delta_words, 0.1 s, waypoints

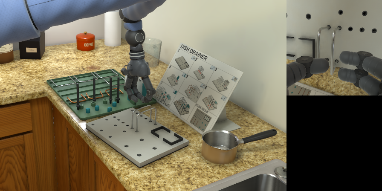R 23 710 1448, 13 98 -14, -64 19 75, 15, tips 0 -20 158, 15 18 160, -15 17 160. Base. Camera 839, 2 43 90, 100 -4 0

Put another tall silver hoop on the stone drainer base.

R left 35 up 32 away 58 tipaway 0 open 1t500500500i500500500m500500500 B500500500
